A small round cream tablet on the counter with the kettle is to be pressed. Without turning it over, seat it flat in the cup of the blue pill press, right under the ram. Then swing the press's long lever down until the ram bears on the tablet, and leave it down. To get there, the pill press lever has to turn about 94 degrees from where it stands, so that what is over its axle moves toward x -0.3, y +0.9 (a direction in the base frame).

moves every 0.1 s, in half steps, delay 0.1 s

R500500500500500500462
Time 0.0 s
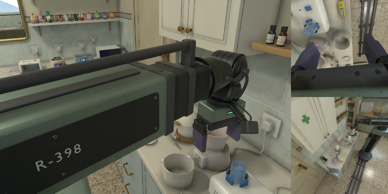C526 R542590358500600500408500461094e523542342

R500500509497494497500
R499500522491486491500
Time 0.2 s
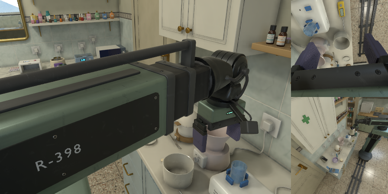C526 R542590358500600500408500460093e523542342

R500498539487476482500
R497494556482468475500
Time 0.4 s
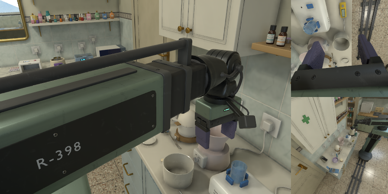C526 R542590362505600496411503454065e522542345

R493490569479462472500
R490484577480458470500
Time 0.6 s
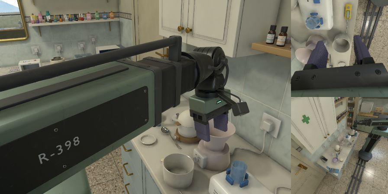C526 R542589369517598490419507442056e518542353

R484480582481456467500
R477476585481456467500
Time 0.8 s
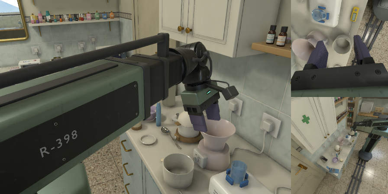C526 R540587377530594486431511428056e513541362

R472472589481458467500
R467466592483458466500
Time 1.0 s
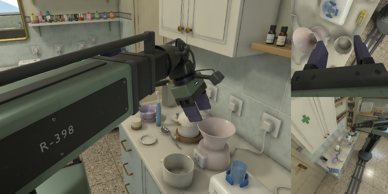C526 R538585387545588485446513417056e505542371

R458464591483458466500
R450462590483460466500
